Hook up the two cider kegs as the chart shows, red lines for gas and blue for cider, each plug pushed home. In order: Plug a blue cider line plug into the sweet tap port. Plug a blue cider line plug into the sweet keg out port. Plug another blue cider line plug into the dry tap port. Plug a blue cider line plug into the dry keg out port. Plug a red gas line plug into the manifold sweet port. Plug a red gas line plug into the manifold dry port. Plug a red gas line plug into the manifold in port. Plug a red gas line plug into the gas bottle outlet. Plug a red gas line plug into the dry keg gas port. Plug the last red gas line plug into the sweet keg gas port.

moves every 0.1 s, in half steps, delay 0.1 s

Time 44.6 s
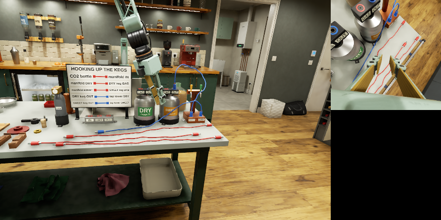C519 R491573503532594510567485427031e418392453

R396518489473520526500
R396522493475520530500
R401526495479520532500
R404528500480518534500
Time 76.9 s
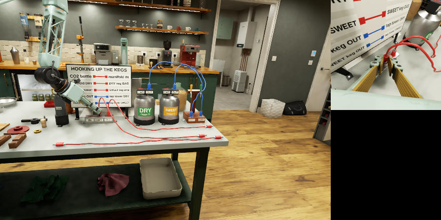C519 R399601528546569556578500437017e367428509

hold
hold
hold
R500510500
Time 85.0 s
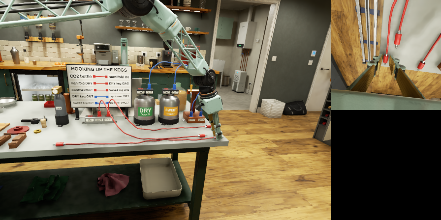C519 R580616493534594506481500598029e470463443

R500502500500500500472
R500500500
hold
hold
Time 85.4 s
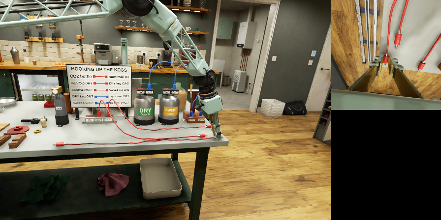C519 R580616493534594506481500598018e470463443

hold
hold
R499498507
R497496515
R495498521
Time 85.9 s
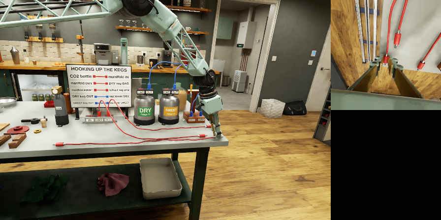C519 R579616494533594507481500598017e470463444

R495502521
hold
R498500505502500499510
R500498500502500499509
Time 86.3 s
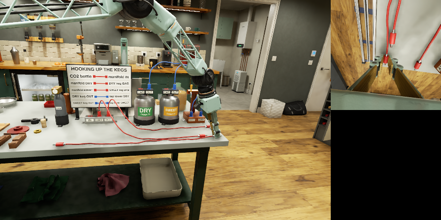C519 R579616497534594506481500598019e469464446

hold
hold
hold
hold
R496484500
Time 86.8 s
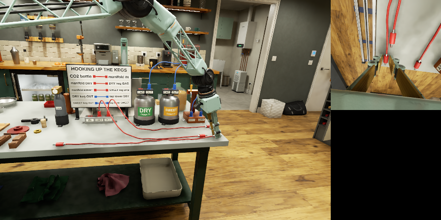C519 R579616497534594507481500598027e469464446

R485464497501502502500
R462438493505512504503
R440428487507522508500
R425430484507530512500
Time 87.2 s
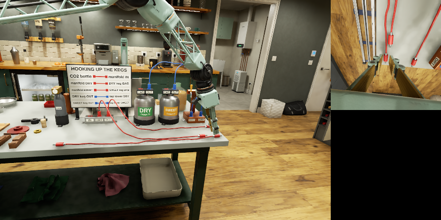C519 R572606496533594507489496599030e466450444

R420440483507534517500
R420452483506536519500
R419458481506536519500
R419462481504536520500
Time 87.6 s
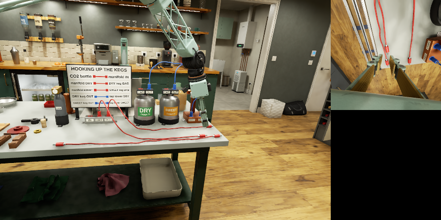C519 R556594492527596506514490598030e459433443

R419464481504536520500
R422466483503536519500
R422468483503536519500
R422470483503538519500
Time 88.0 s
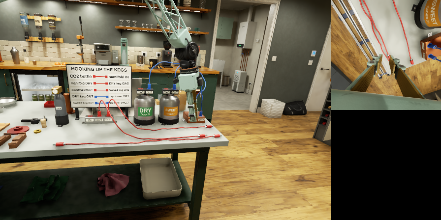C519 R539587489518598505540488591030e453421441

R424470482502538517500
R424472482502538517500
R425476484501536518500
R425478484501536518500
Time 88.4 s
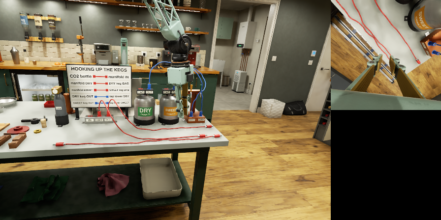C519 R524581485511599504563490577030e447411439

R425480484501536518500
R425480484500538516500
R427482483498538517500
R425484484498538517500
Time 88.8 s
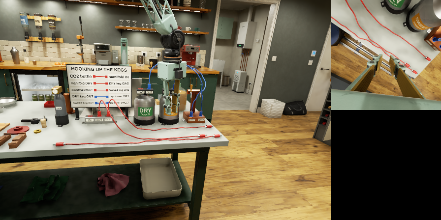C519 R509577482503600503582496557030e441403438

R427486483498536517500
R428488485496536518500
R428490485496536518500
R426494486494538517500
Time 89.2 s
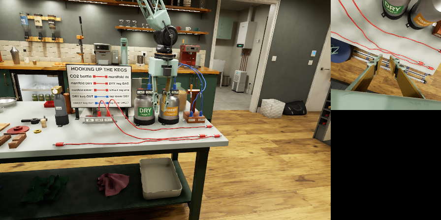C519 R494575479494600502594504534030e437398437

R425494484494538517500
R426496486494536517500
R427498483494536517500
R427502483494536517500
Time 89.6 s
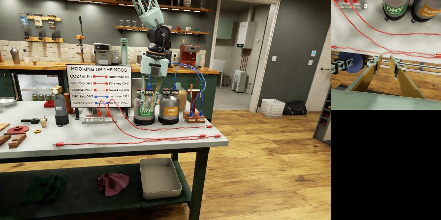C519 R479574476486599501599514508030e434394436

R428502485491536516500
R428504485489536517500
R426504486489536517500
R428508485489534517500
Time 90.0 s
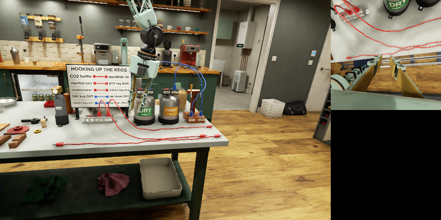C519 R464574473477597500596523481030e432392437

R428508485486534517500
R428512485486534517500
R427514483485534518500
R428514485485534518500
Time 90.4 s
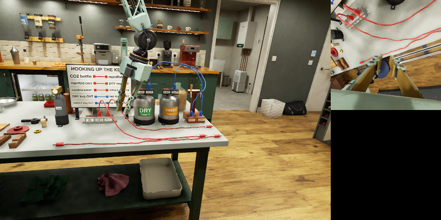C519 R449576469467595498585529457030e431393438

R429516487485532518500
R428518485484532516500
R427520483482532517500
R428520485480532518500
